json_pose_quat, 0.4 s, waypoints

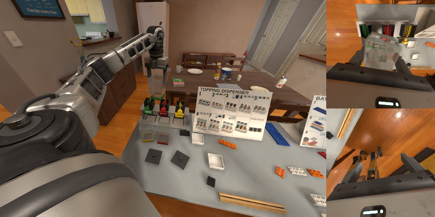R 272 -259 260, 0 0 -100, 0 -100 0, 110. L 475 481 333, 0 -1 -100, 38 -92 1, 76. Base. Head 45 38. Camera 101 62 579, 56 56 -61, 71 -71 0
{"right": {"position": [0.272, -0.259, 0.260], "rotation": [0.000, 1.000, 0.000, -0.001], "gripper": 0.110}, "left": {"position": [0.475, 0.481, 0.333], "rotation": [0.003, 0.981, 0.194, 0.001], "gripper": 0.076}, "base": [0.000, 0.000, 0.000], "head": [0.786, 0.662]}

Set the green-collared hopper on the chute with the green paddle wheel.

{"right": {"position": [0.271, -0.260, 0.260], "rotation": [0.000, 1.000, 0.000, 0.000]}, "left": {"position": [0.476, 0.479, 0.334], "rotation": [0.002, 0.981, 0.194, 0.001], "gripper": 0.066}, "base": [0.000, 0.000, 0.012]}
